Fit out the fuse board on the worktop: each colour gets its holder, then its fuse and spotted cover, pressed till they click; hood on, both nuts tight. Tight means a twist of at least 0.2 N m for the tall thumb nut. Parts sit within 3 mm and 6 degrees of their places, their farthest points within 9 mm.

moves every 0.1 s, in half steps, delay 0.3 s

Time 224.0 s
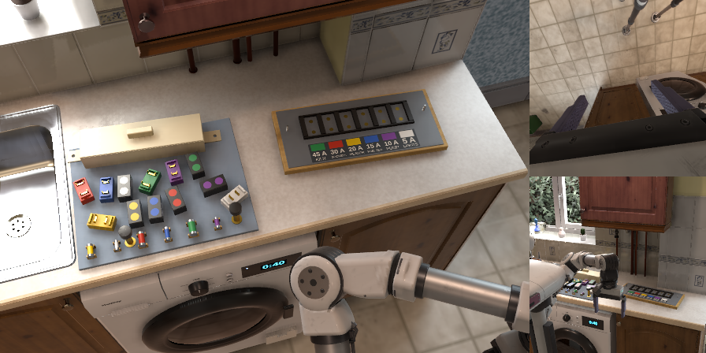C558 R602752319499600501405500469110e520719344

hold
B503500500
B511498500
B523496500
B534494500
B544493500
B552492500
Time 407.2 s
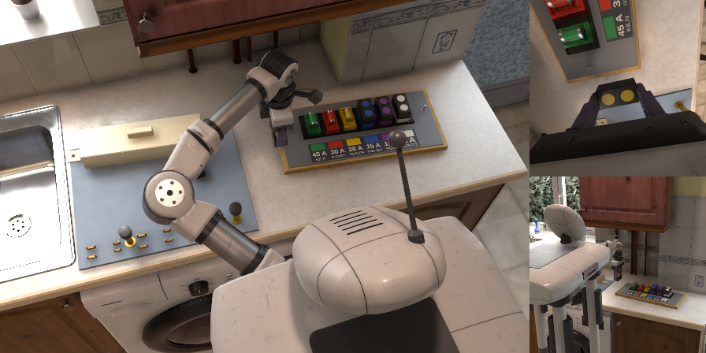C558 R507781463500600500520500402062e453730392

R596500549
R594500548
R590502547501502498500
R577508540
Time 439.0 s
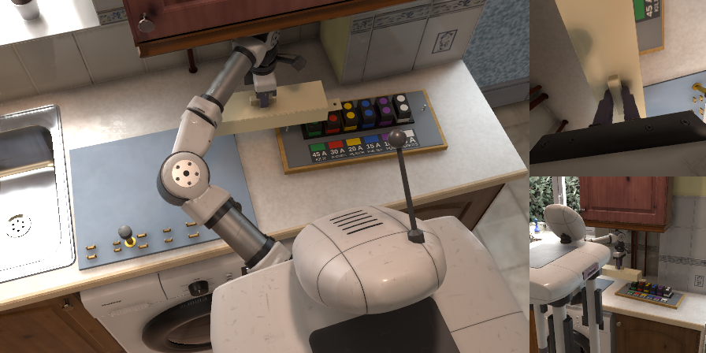C558 R499772478500600500518500402017e461726399

R607500514
R608498513
R606498512
R599498512500500500500
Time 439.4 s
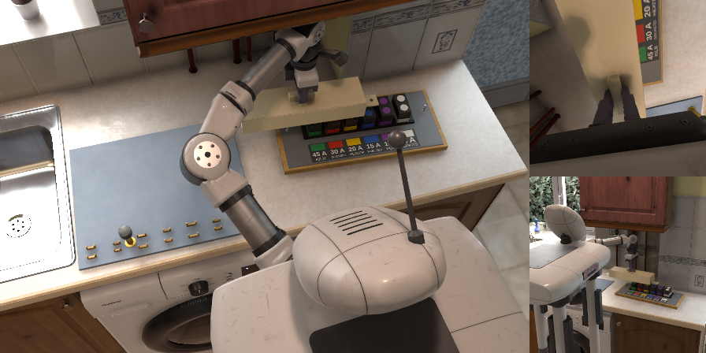C558 R522772481500600500518500402017e472728411

R585502511
R569504508
R549506506
R530506504
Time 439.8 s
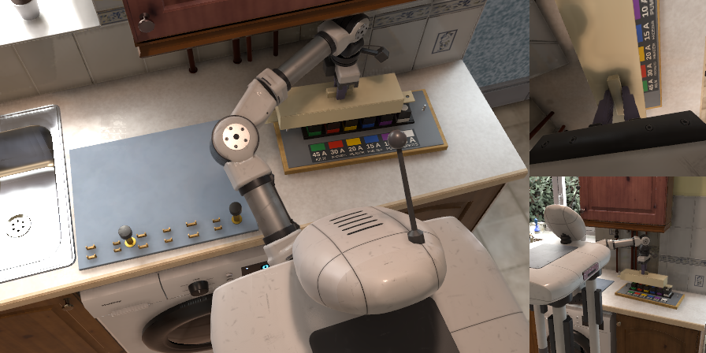C558 R544772484499600500518500402017e486728420

R514504503
hold
hold
hold
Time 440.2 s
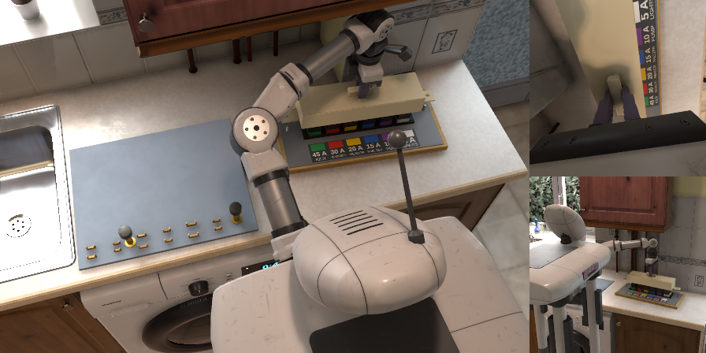C558 R554773485499600500518500402017e491728422

R499510497
R499522497
R500536500502500501500
R500544500
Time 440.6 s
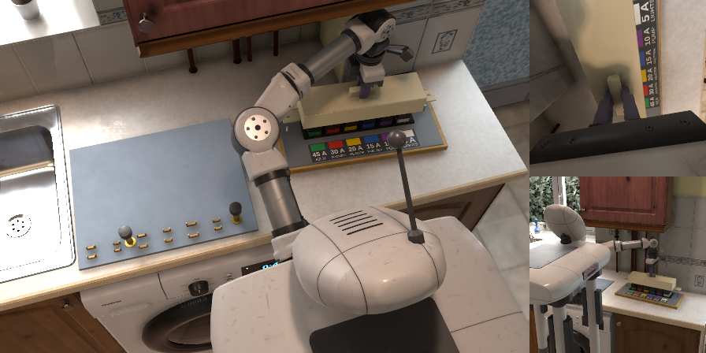C558 R554774485500600500518500402017e491729423

R500542500
R498536499
R501528498
R501518498
